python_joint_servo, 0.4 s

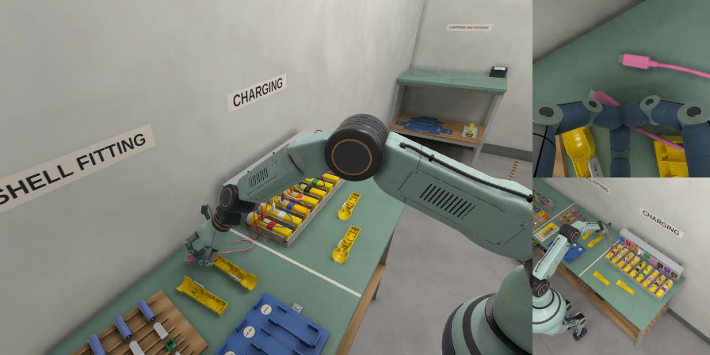R joints -9 55 69 43 23 113, 707 189 33, 44 35 -83, -63 -53 -56, 0, tips 0 -7 131, 7 3 133, -8 3 133. Torso joints 268. Base. Camera 171 523 679, 52 -67 -53, -80 -59 -4
arm.servo_j([-0.158, 0.967, 1.202, 0.747, 0.396, 1.967])
arm.gripper.move(0.000)
arm.move_thumb(0.000, -0.007, 0.131)
arm.move_index(0.007, 0.003, 0.133)
arm.move_middle(-0.008, 0.003, 0.133)
torso.move(0.268)
base.move(0.000, 0.000, 0.000)

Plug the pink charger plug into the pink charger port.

arm.servo_j([-0.158, 0.951, 1.206, 0.728, 0.406, 1.988])
arm.move_thumb(0.000, -0.003, 0.128)
arm.move_index(-0.004, -0.002, 0.125)
arm.move_middle(0.002, -0.001, 0.126)
